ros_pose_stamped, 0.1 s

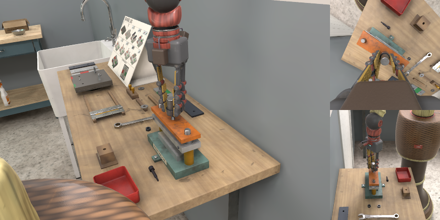R 564 -253 158, 0 0 -100, 62 78 0, 30. Camera -87 -155 483, 88 -11 -46, -16 -98 -8
pose: {position: {x: 0.5635, y: -0.2527, z: 0.1578}, orientation: {x: 0.331, y: 0.944, z: 0.002, w: 0.002}}
gripper: {position: 0.0300}

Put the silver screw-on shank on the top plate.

pose: {position: {x: 0.5636, y: -0.2528, z: 0.1530}, orientation: {x: 0.331, y: 0.944, z: 0.002, w: 0.001}}
gripper: {position: 0.0003}
